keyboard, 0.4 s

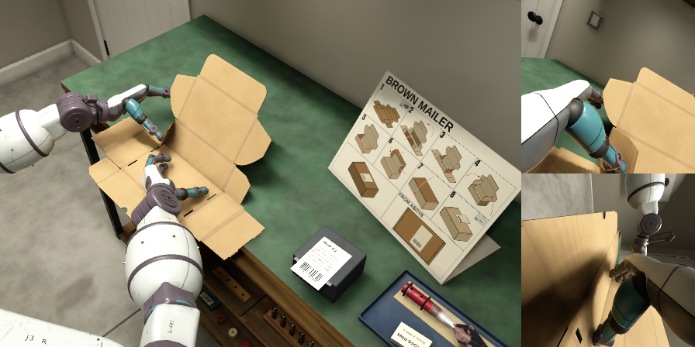R -210 1008 925, 53 52 67, -76 -6 64, 119, tips 19 -11 151, 30 130 154, 5 130 155. L -261 960 1116, 87 43 -23, -32 14 -94, 119, tips 22 14 152, 30 -130 153, 6 -130 155. Base. Camera 1866, -1 73 68, 100 1 0

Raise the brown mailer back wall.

R> x14 index -1 0 0 L> a20 r7 w9 e11 j1 thumb 1 1 0
